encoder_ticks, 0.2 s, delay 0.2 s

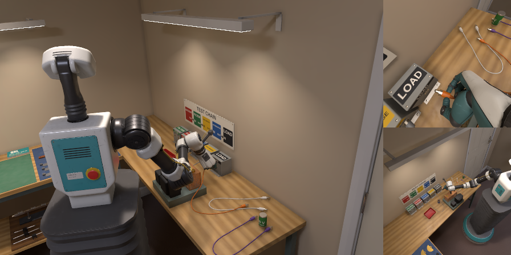R joints 16 26 77 1 -86 151, 474 -514 93, 63 -9 -77, -68 -54 -49, 3, tips 18 34 106, 18 58 108, 7 45 63, -10 43 56, -22 42 51. Torso joints 458. Base. Camera -981 -287 997, 91 -9 -41, -12 -99 -6
2231,2338,2920,2063,1072,3769,3,18,34,106,18,58,108,7,45,63,-10,43,56,-22,42,51,458,0,0,2048

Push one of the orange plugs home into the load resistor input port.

2381,2307,2659,2107,1145,3806,0,20,53,94,22,39,95,7,45,63,-10,42,56,-22,42,50,458,0,0,2048
